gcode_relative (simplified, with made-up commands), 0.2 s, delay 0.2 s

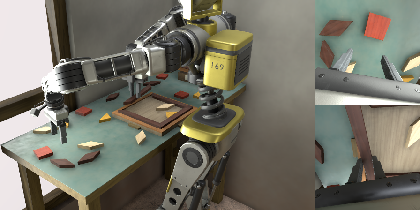R 399 -85 74, 0 0 -100, -100 -9 0, 24. L 435 353 63, -1 0 -100, 95 -32 -1, 71. Base. Camera -510 1144 782, 48 -75 -45, -84 -54 1

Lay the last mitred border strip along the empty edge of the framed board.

T1 G91 G1 X0.0 Y6.4 Z-5.0 A-0.1 B0.1 C-2.6 S0.5
T2 G91 G1 X7.1 Y15.7 Z-4.3 A0.3 B0.2 C-0.6 S70.7
